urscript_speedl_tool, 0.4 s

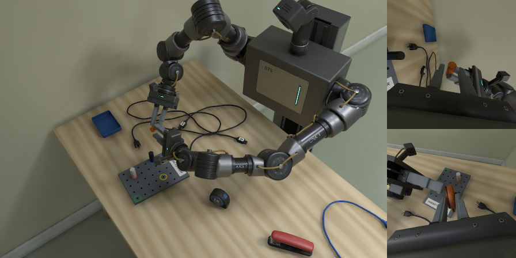R -180 1047 958, -30 67 -68, -92 -3 38, 18. L -175 1045 918, -62 13 78, 15 -95 27, 33. Base. Camera 2003, -3 75 66, 100 4 0

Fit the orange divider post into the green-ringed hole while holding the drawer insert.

speedl(in_tool([0.000, 0.000, 0.000, 0.00, 0.00, 0.00]), a=5) # right
rq_move(255) # right
speedl(in_tool([-0.005, -0.001, 0.037, 0.00, 0.00, 0.00]), a=5) # left
rq_move(179) # left
set_base([0.000, 0.000, 0.000])
